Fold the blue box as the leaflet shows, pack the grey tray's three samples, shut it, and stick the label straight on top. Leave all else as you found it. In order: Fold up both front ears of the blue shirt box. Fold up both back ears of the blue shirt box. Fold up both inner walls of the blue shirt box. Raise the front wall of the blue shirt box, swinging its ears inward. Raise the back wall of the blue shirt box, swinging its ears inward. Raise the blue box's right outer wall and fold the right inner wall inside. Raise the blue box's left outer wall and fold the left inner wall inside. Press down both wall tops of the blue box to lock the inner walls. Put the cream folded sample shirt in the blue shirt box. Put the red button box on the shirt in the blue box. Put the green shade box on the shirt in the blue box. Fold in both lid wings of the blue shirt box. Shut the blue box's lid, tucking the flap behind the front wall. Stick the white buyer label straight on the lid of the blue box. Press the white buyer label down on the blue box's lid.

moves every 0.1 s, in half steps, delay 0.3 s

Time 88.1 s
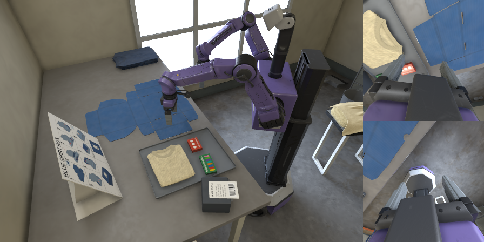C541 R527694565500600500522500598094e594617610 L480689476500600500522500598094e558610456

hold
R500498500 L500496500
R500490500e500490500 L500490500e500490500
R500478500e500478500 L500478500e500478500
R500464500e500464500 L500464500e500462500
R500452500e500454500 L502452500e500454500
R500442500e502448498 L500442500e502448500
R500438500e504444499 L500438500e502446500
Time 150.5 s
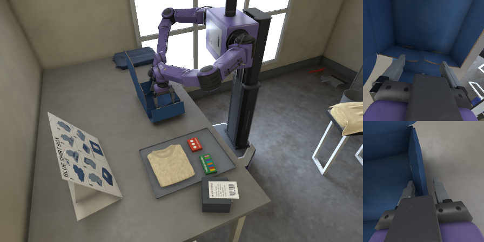C541 R439712582461590483461500592050e475621663 L467700521499600500592501539092e524624462

R494512499
R496514497
hold
hold
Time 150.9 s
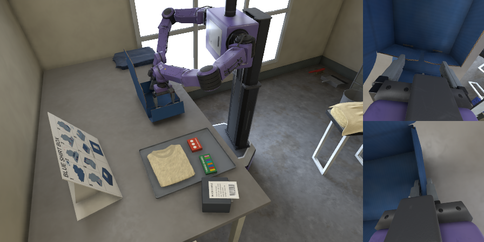C541 R438712583461590482461501592017e475621663 L467700521499600500592501539093e524624462

hold
R497512493 L499518496
L499506496
L499490494
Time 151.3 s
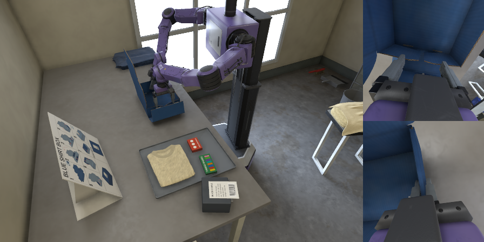C541 R438713584461590483461501592015e475621663 L467700521499600500592501539093e524624462

L506460491
L510432487
L510438489
L505464495
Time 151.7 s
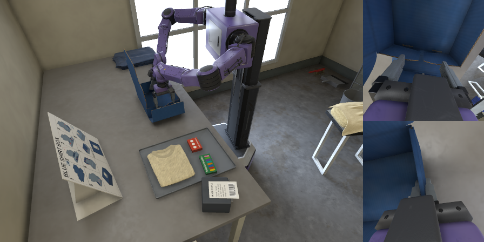C541 R438713582461590483461500592014e475621663 L467698520500600500592500539094e524623462

hold
L498500500
hold
R500510502
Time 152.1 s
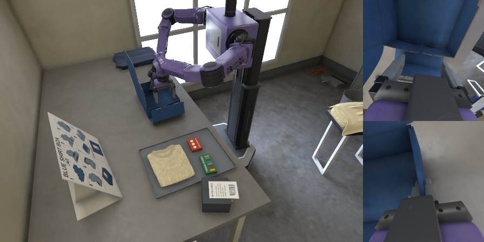C541 R438713582461590483461500592013e475621663 L469690519499600500592500539094e526618460

hold
hold
L500502502
L500502502
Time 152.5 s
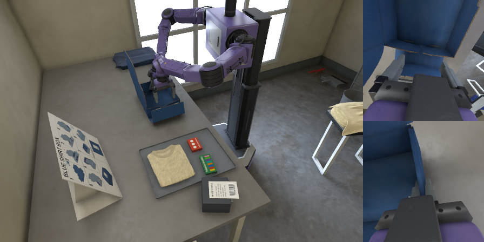C541 R438713582461590483461500592013e475621663 L469690519500600500592500539094e526618460

hold
hold
L517484482517478493460
L536468465537454486460e573506451
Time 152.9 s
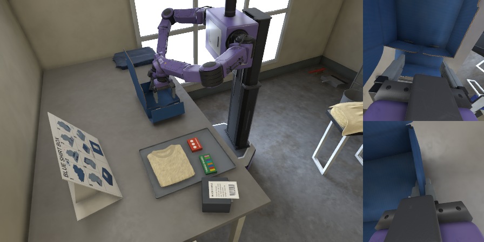C541 R438713582460590483461500592013e475621663 L469690519500600500592500539094e526618460

L548454451552434478460
L551456447556430477500
L541472448556430477500
L530494450556430477500
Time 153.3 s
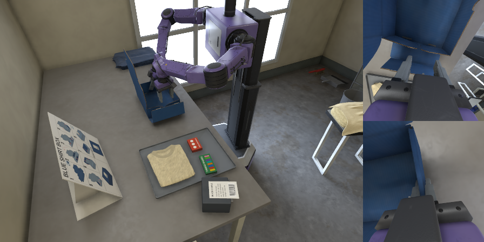C541 R438713582460590483461500592013e475621663 L473686515504599516582487556050e535618454

L518520452557428475500
L508540451557428475500
L500556449556430477500
L496564451556430477500
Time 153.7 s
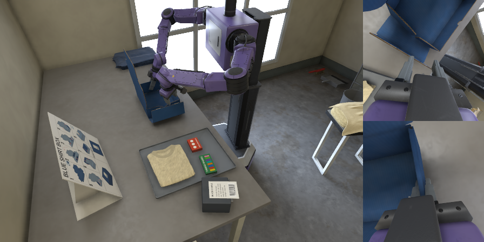C541 R438713582460590483461500592013e475621663 L480684507503587549551456574050e553620446

L492572452556430477500
L488578460554430476500e524542502
L480596485550434480500
L475608516543442483500
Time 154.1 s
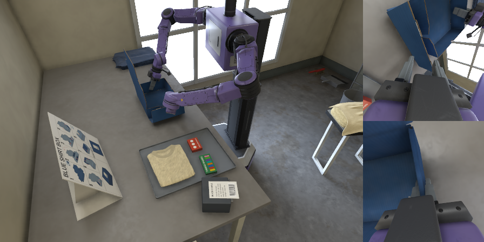C541 R438713583460590483461500592013e475621663 L479694499488567574513427568050e562624445

L466582557528462488500
L463540579515480494500
L468492574
L480470551
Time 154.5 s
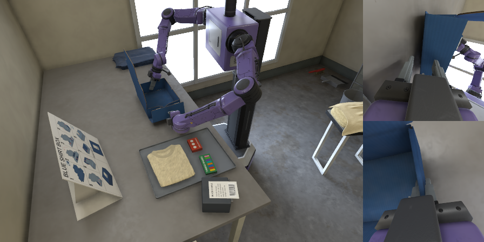C541 R438713583460590483461500592013e475621663 L476710499468548582484412545050e560633447

L487464530
L488464526496500499500
L487468528490500496500
L484472534481500491500
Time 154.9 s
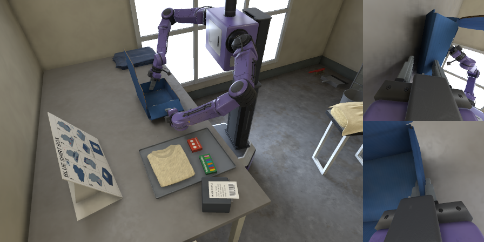C541 R438713583460590483461500592013e475621663 L472707508465546582482411543050e558634447

L484476538474502488500
L481480543468502487500
L480486545462500484500
L480492549457500481500e428444517
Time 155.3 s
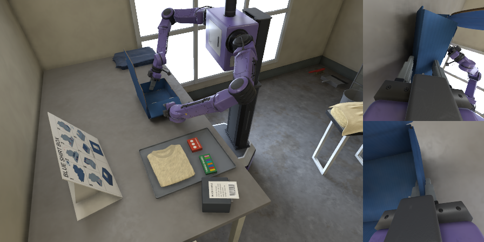C541 R438713583460590484461500592013e475621663 L470702513467554577479416550050e555629447

L480500549447500477500
L480506547439500474500
L484514536430500472500
L489520520422500469500e363400607
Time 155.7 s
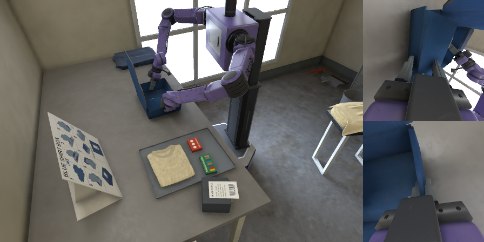C541 R438713583460590483461500592013e475621663 L467700521474574562471433568050e544620449

L493528507416500466500e367416630
L494534499418498470500e382440641
L490538484431496499500
L488540472449496530500
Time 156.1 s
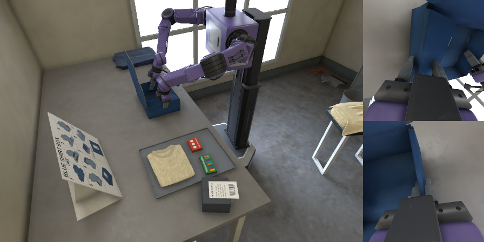C541 R438713583460590483461500592013e475621663 L465703526490596526463472589050e522604465

L494542465462498557500e477464555
L503540470471500564500e481488540
L507528485482502548500
hold
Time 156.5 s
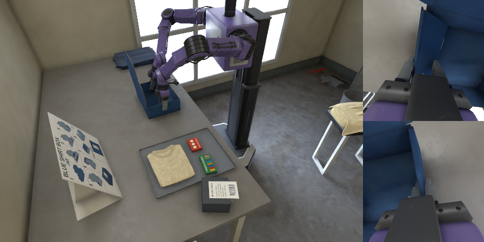C541 R438713583460590483461500592013e475621663 L463709522481598491460501592050e511596481

L500506500
hold
hold
L500506500500500500460
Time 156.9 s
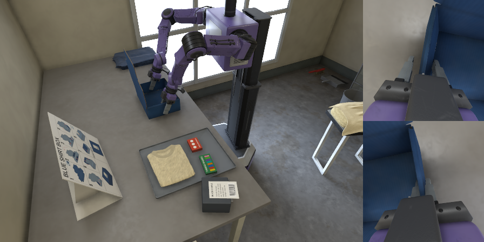C541 R438713583460590483461500592013e475621663 L464713521461591484461500592050e510596484

L500510500500500500460
L500510498500500500464
L498506498
hold
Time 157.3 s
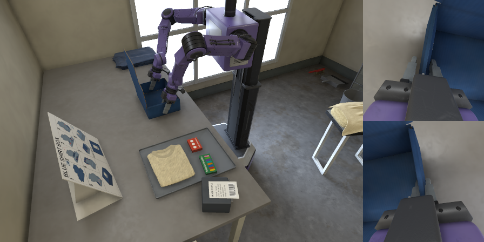C541 R438713582460590483461500592013e475621662 L464713521461591484461499592017e509597484

L498506500
hold
hold
hold
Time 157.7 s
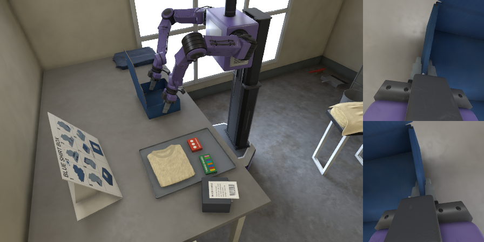C541 R438713582460590483461500592013e475621662 L464714520461591484461499592015e509597484

hold
hold
hold
hold
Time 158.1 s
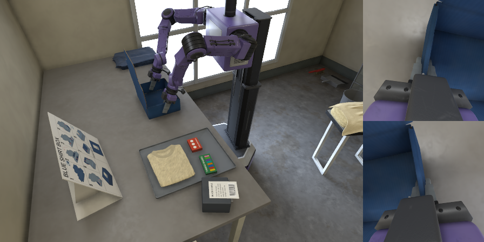C541 R438713582460590483461500592013e475621662 L464714520461591484461499592014e509597484

hold
hold
hold
hold
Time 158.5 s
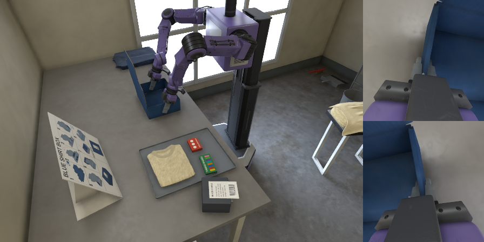C541 R438713582460590483461500592013e475621663 L464714520461591484461500592013e509597484

hold
hold
hold
hold
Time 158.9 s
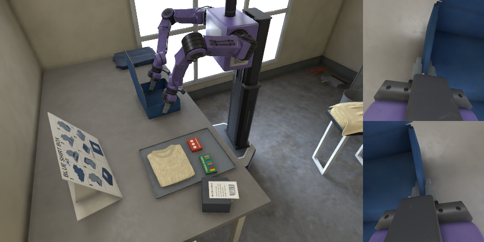C541 R438713582460590483461500592013e475621663 L464714520461591484461500592013e509597484

hold
R497518504500500498504 L498512502500500500504
R497526504 L498522502
R497534504 L498530502
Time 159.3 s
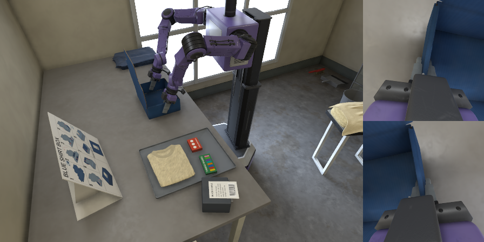C541 R438713582460590483461500592013e475621663 L464714520461591484461500592013e509597484

R497542504 L498536502
R497540504500500498504 L498534502500500498504
L496530501
R496528501
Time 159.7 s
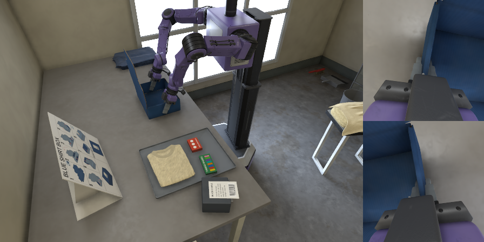C541 R438714582460590483461500592014e475622662 L465715520460590484461500592014e509599484

hold
hold
R496528501500500500509 L494528501500500502509
R496530501 L494530501
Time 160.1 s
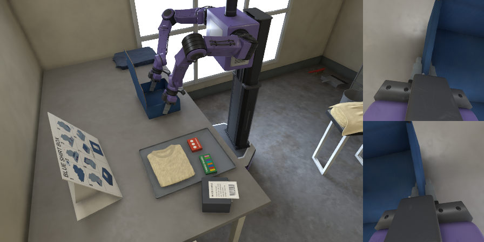C541 R439715582461590483461500592013e474622661 L465716520462591484461500592014e508599485

R494528501500500500509 L494528499499500504509
R494528501
R494528501500500502509 L492528499497500506509
R494528501
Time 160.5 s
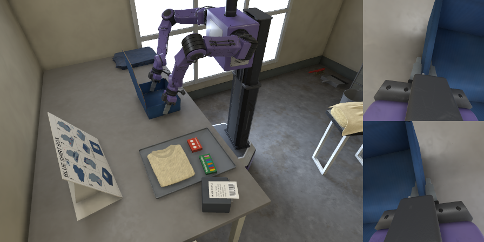C541 R439716582462591484461500592015e474623661 L465716521463592485461499592015e508599485

L492528499495500505509
hold
hold
hold
